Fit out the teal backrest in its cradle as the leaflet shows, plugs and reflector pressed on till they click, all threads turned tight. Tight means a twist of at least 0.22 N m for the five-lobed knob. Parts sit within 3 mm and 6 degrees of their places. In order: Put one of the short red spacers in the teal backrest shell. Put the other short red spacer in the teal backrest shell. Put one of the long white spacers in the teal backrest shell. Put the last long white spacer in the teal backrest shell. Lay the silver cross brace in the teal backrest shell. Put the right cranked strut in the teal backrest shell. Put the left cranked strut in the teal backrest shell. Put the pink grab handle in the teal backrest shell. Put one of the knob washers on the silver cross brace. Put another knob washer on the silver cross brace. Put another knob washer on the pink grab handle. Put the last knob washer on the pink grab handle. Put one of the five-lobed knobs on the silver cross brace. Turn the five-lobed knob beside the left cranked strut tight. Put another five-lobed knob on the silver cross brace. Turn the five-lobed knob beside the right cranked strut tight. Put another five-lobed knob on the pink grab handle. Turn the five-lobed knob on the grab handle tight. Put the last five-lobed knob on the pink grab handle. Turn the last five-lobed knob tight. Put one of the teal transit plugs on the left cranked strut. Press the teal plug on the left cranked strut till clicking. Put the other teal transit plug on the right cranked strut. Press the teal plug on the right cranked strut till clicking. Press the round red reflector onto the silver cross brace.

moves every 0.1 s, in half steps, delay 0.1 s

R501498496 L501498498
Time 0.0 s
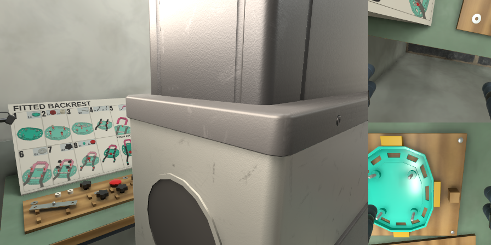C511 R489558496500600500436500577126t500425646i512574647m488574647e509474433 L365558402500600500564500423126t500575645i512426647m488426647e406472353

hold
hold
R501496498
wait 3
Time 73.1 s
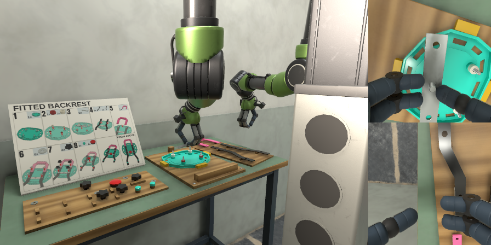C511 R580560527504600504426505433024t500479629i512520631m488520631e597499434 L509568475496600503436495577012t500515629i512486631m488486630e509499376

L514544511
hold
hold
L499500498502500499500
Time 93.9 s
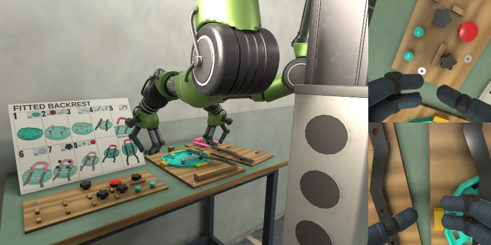C511 R542572496504600503424505436024t500479630i512520631m488520631e595499432 L470561431495600504418494557014t500516630i512485630m488485630e518495339

R575526564
R545538539
R519534515
R506518505502498499500
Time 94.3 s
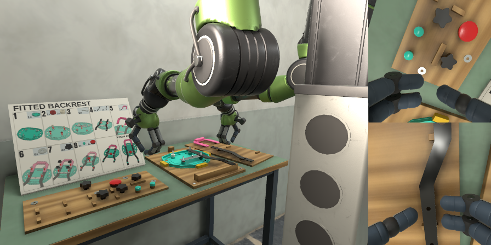C511 R554576507504600503426505433024t500479630i512520631m488520631e596499432 L470561431495600504418494557014t500516630i512485630m488485630e518495339

hold
R501500498
hold
hold
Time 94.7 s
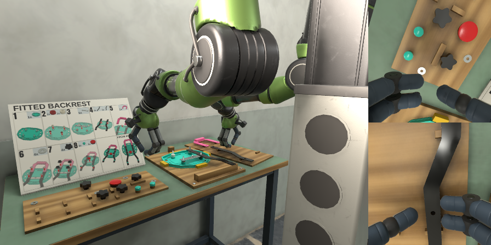C511 R554578507504600503427505432024t500479630i512520631m488520631e596499432 L470561431495600504418494557014t500516630i512485630m488485630e518495339

R499514498500502500500
R497530497500504500500
R497540497
R499538496
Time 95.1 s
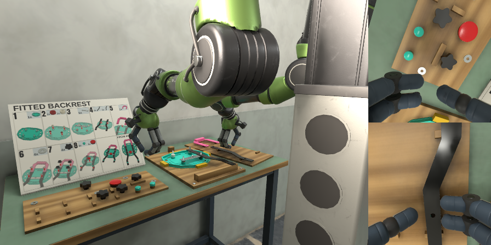C511 R554582507504600503426505433024t500479630i512520631m488520631e594499434 L470561431495600504418494557014t500516630i512485630m488485630e518495339

R501526496500502500500
hold
hold
Rt500505500i500495500m500495500
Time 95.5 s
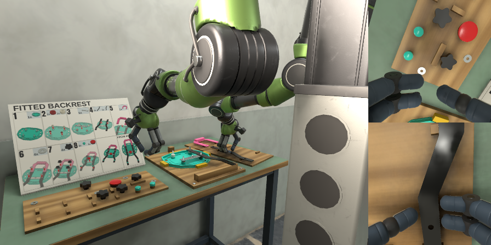C511 R554585507504600503425505434024t500479630i512520631m488520631e594499434 L470561431495600504418494557014t500516630i512485630m488485630e518495339

R502500499t500506500
Rt500506500i500495500m500494500
Rt500506500i500494500m500494500
Rt500502499i500498499m500498499
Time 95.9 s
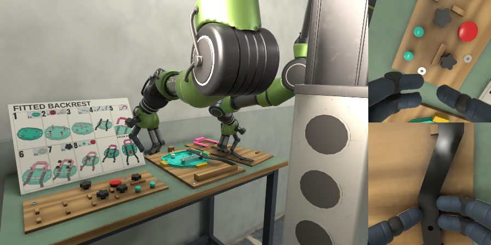C511 R554585507504600503425505434014t500484630i512516631m488515631e594499435 L470561431495600504418494557014t500516630i512485630m488485630e518495339

Rt500503497i500498498m500498498
Rt500505497i500496498m500496498
R502496499
R501494498
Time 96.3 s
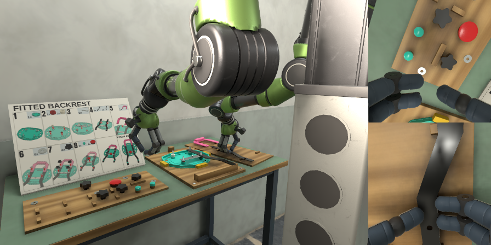C511 R554585507504600503425505434012t500485629i512515631m488514631e594499435 L470561431495600504418494557014t500516630i512485630m488485630e518495339

R501494498
Rt500506497i500495498m500495498
hold
Rt500508496i500494497m500494497
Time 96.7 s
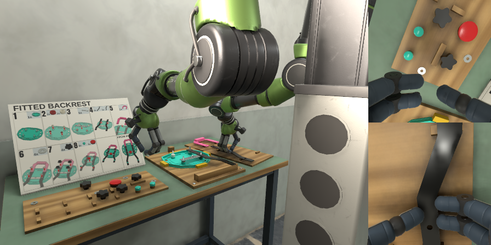C511 R554585507504600503425505434012t500485630i512514631m488514631e594499434 L470561431495600504418494557014t500516630i512485630m488485630e518495339

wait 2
R499466496t500509495i500492496m500492496
R491436490
R461418468500502500500t500510494
R433426440500504500500
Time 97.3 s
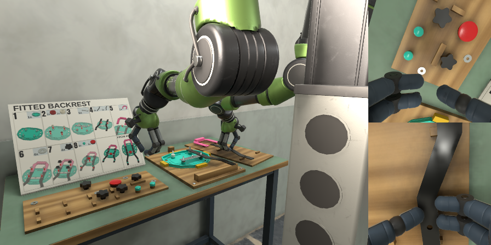C511 R553578506504600503425505434012t500485630i512514631m488514631e595499432 L470561431495600504418494557014t500516630i512485630m488485630e518495339

R403450418500506500500
R387474406500506500500
R380492402500508500500
R379498398500508500500
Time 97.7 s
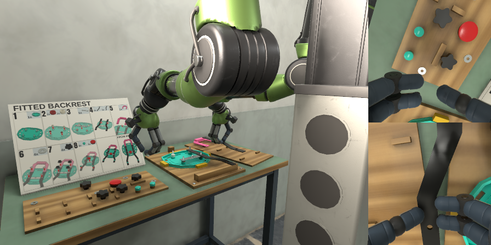C511 R537571493504600504423506436012t500485630i512514631m488514631e591499434 L470561431495600504418494557014t500516630i512485630m488485630e518495339

R379500398498508501500
R381500399498508501500
R388500403
R400500413498506501500
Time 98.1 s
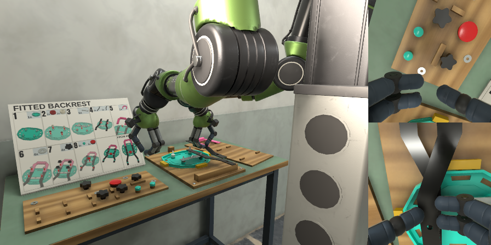C511 R515571474505600504420506440012t500485630i512514631m488514631e578497436 L470561431495600504418494557014t500516630i512485630m488485630e518495339

R425510434
R450520456499504502500
R477520478
hold
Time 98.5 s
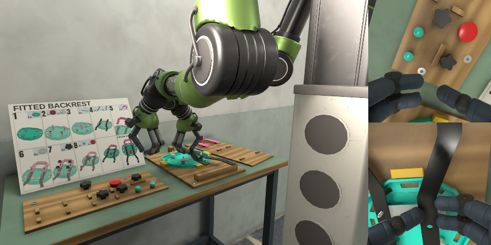C511 R504573466505600504419506442012t500485630i512514631m488514631e568494436 L470561431495600504418494557014t500516630i512485630m488485630e518495339

R499502498
hold
hold
hold
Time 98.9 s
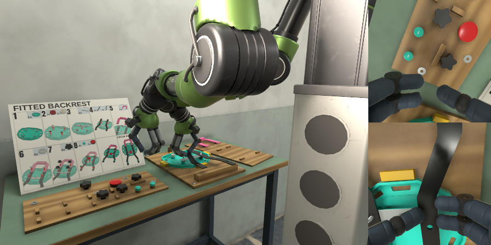C511 R504574465504600503419505442012t500485630i512514631m488514631e568494436 L470561431495600504418494557014t500516630i512485630m488485630e518495339

Rt500511494i500491495m500491496
hold
R502500499
R502504499
R502506499
R502510499
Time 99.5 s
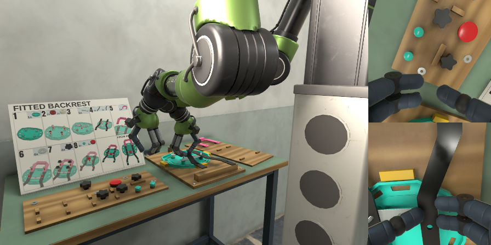C511 R504575465504600503419505442012t500485630i512514631m488514631e568494436 L470561431495600504418494557014t500516630i512485630m488485630e518495339

R502510499
R502512499
R504512499
R502512499
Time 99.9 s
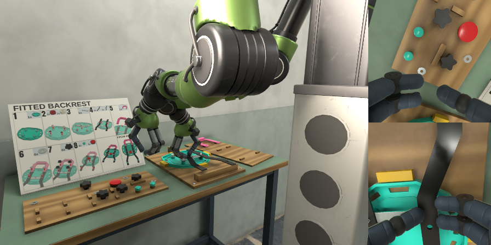C511 R504577465504600503419505442012t500485630i512514631m488514631e567494436 L470561431495600504418494557014t500516630i512485630m488485630e518495339

R502512499
R502512499
R502512499
R502510499
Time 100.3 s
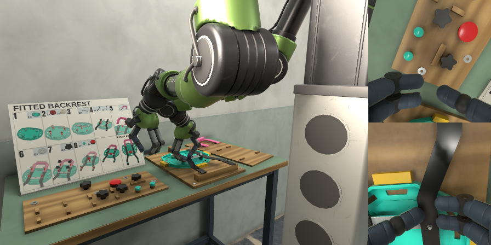C511 R504579465504600503419505442012t500485630i512514631m488514631e566493436 L470561431495600504418494557014t500516630i512485630m488485630e518495339

hold
R502502499500500500500
R502498499
hold
hold
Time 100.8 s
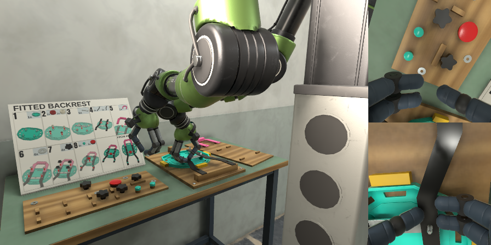C511 R504580465504600503419505442012t500485630i512514631m488514631e565493436 L470561431495600504418494557014t500516630i512485630m488485630e518495339

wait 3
Rt500509495i500493496m500493496
Rt500503499i500497499m500497499
Rt500499500i500501500m500501500
Rt500498500i500502500m500502500
Rt500496500i500504500m500504500
Rt500494500i500506500m500506500
